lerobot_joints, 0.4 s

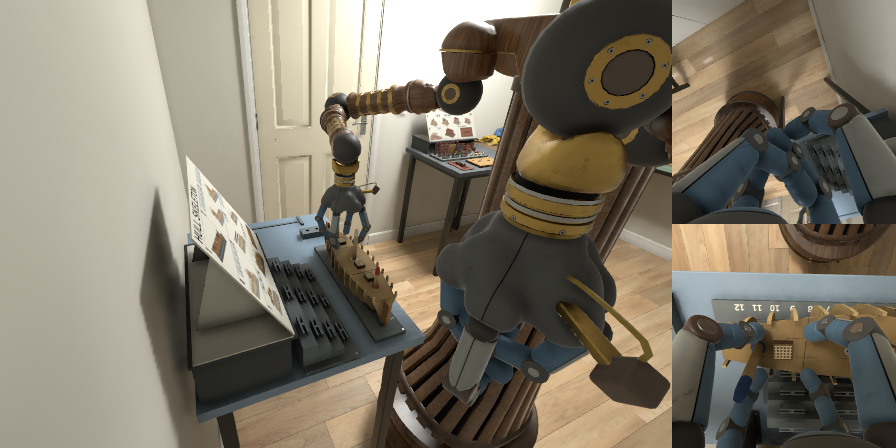R joints 66 79 -108 138 69 -87 29, 442 -235 120, -1 -1 -100, 69 73 -1, 70, tips 0 -45 179, 45 0 179, 0 45 179, -45 0 179. L joints 73 93 -79 115 98 -99 -117, 581 411 357, -1 0 -100, 94 35 -1, 3, tips 0 15 165, -25 0 113, -1 -7 177, 15 0 151. Torso joints 382. Base. Camera 812 545 645, -36 -80 -49, -92 39 4
{"right_j1.pos": 65.6, "right_j2.pos": 78.6, "right_j3.pos": -107.7, "right_j4.pos": 138.4, "right_j5.pos": 69.3, "right_j6.pos": -87.4, "right_j7.pos": 28.5, "right_grip.pos": 36, "right_thumb_x.pos": 0.0, "right_thumb_y.pos": -44.8, "right_thumb_z.pos": 178.8, "right_index_x.pos": 44.9, "right_index_y.pos": -0.1, "right_index_z.pos": 178.7, "right_middle_x.pos": -0.1, "right_middle_y.pos": 44.8, "right_middle_z.pos": 178.5, "right_ring_x.pos": -44.8, "right_ring_y.pos": 0.1, "right_ring_z.pos": 178.8, "left_j1.pos": 72.8, "left_j2.pos": 93.1, "left_j3.pos": -78.8, "left_j4.pos": 114.5, "left_j5.pos": 97.6, "left_j6.pos": -99.2, "left_j7.pos": -117.0, "left_grip.pos": 2, "left_thumb_x.pos": 0.0, "left_thumb_y.pos": 15.4, "left_thumb_z.pos": 165.1, "left_index_x.pos": -25.2, "left_index_y.pos": 0.1, "left_index_z.pos": 113.0, "left_middle_x.pos": -0.5, "left_middle_y.pos": -7.4, "left_middle_z.pos": 177.4, "left_ring_x.pos": 15.1, "left_ring_y.pos": 0.3, "left_ring_z.pos": 151.5, "t1.pos": 382.3, "forward.pos": 0.0, "left.pos": 0.0, "turn_left.pos": 0.0}

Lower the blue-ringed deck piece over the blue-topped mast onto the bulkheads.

{"right_j1.pos": 65.6, "right_j2.pos": 78.7, "right_j3.pos": -107.5, "right_j4.pos": 138.6, "right_j5.pos": 69.5, "right_j6.pos": -87.5, "right_j7.pos": 28.6, "right_grip.pos": 41, "right_thumb_x.pos": 0.0, "right_thumb_y.pos": -49.8, "right_thumb_z.pos": 178.5, "right_index_x.pos": 50.3, "right_index_y.pos": -0.2, "right_index_z.pos": 178.9, "right_middle_x.pos": 0.3, "right_middle_y.pos": 50.4, "right_middle_z.pos": 178.8, "right_ring_x.pos": -50.5, "right_ring_y.pos": 0.2, "right_ring_z.pos": 179.2, "left_j1.pos": 72.8, "left_j2.pos": 93.1, "left_j3.pos": -78.8, "left_j4.pos": 114.5, "left_j5.pos": 97.6, "left_j6.pos": -99.2, "left_j7.pos": -117.0, "left_grip.pos": 2, "left_thumb_x.pos": 0.0, "left_thumb_y.pos": 16.5, "left_thumb_z.pos": 166.8, "left_index_x.pos": -26.3, "left_index_y.pos": 0.0, "left_index_z.pos": 113.5, "left_middle_x.pos": -0.4, "left_middle_y.pos": -8.1, "left_middle_z.pos": 176.7, "left_ring_x.pos": 17.5, "left_ring_y.pos": 0.3, "left_ring_z.pos": 149.2, "t1.pos": 382.3, "forward.pos": 0.1, "left.pos": 0.1, "turn_left.pos": 0.0}
